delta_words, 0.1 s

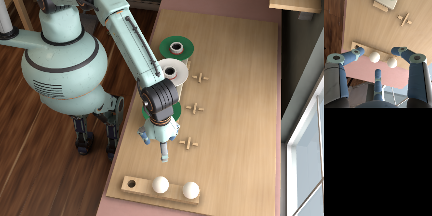R -11 994 576, 0 100 0, 94 0 -33, 71, tips 0 -44 146, 38 21 146, -38 22 146. Base. Camera 1187, -1 81 59, 100 1 0

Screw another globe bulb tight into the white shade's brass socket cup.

R left 4 down 20 near 53 ccw 16 open 1t500500500i500500500m499500500
